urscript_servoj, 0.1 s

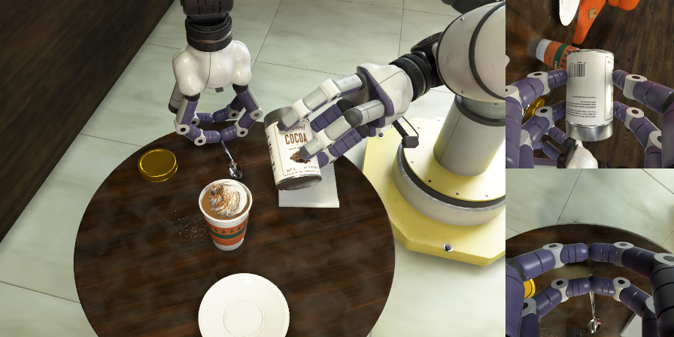R joints 104 42 -101 104 93 -82 -96, 714 -285 503, 0 0 -100, -92 40 0, 0, tips 29 -13 210, 29 10 210, -29 13 211, -29 -11 210. L joints 115 -1 -126 125 17 -103 -26, 710 -50 644, 98 -13 -15, 19 33 93, 68, tips 29 46 234, 29 -47 234, -29 -47 234, -29 47 235. Torso joints 248. Camera 1125 325 1228, -42 -50 -76, -77 64 0
servoj([1.8144, 0.7404, -1.7714, 1.8069, 1.6252, -1.4324, -1.6746]) # right
rq_move(255) # right
set_thumb([0.029, -0.013, 0.210]) # right
set_index([0.029, 0.010, 0.210]) # right
set_middle([-0.029, 0.013, 0.211]) # right
set_ring([-0.029, -0.011, 0.210]) # right
servoj([1.9989, -0.0118, -2.1931, 2.1880, 0.2975, -1.8056, -0.4538]) # left
rq_move(169) # left
set_thumb([0.029, 0.046, 0.234]) # left
set_index([0.029, -0.047, 0.234]) # left
set_middle([-0.029, -0.047, 0.234]) # left
set_ring([-0.029, 0.047, 0.235]) # left
set_torso([0.248])

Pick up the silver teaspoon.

servoj([1.8137, 0.7402, -1.7717, 1.8060, 1.6255, -1.4322, -1.6753]) # right
set_thumb([0.029, -0.012, 0.209]) # right
set_index([0.029, 0.009, 0.209]) # right
set_middle([-0.029, 0.011, 0.209]) # right
set_ring([-0.029, -0.009, 0.209]) # right
rq_move(188) # left
set_thumb([0.029, 0.037, 0.232]) # left
set_index([0.029, -0.031, 0.231]) # left
set_middle([-0.029, -0.032, 0.231]) # left
set_ring([-0.029, 0.031, 0.231]) # left
